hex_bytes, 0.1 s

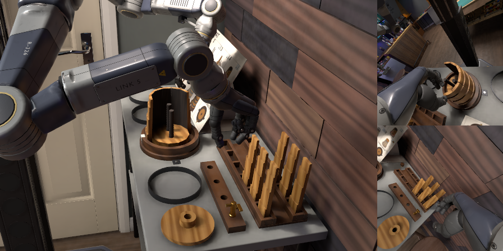R 93 428 696, 0 100 0, 84 0 54, 26, tips 15 26 124, 24 67 125, 6 67 125, -10 40 66, -21 39 59. L 3 504 1155, -1 100 -1, 61 2 79, 24, tips 15 -28 124, 23 -66 126, 7 -66 125, -10 -41 64, -22 -40 58. Base. Camera 703, 1 50 87, 100 -3 0

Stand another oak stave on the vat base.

800800800800800800BC180080080080080080080080080080080080080080080079A7D57E57FD7FD728C11800800800800800800800800800800800800800800800800800800
